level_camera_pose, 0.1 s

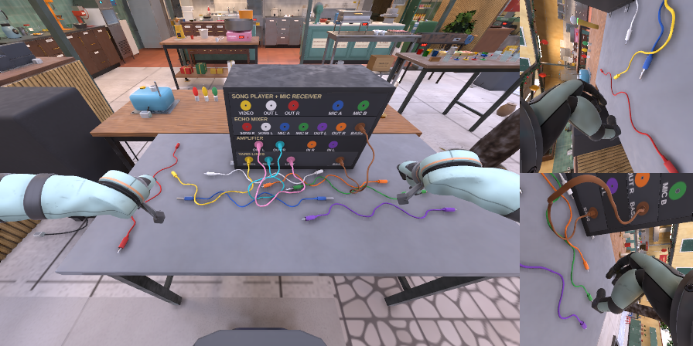R 432 381 329, 52 85 5, -2 -5 100, 14, tips 14 21 90, 14 58 91, 5 37 62. L -333 402 299, -52 85 6, -4 5 -100, 14, tips 14 -21 90, 14 -58 92, 6 -36 63. Base. Head 0 35. Camera 520, 0 71 70, 100 0 0
R608595332552585505498495600014t500500500i500500500m500500500 L417601325448585506496505400014t500500500i500500500m500500500 B500500500 E500500

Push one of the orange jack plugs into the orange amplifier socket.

R613599343553584505500495600014i500501500 E499500
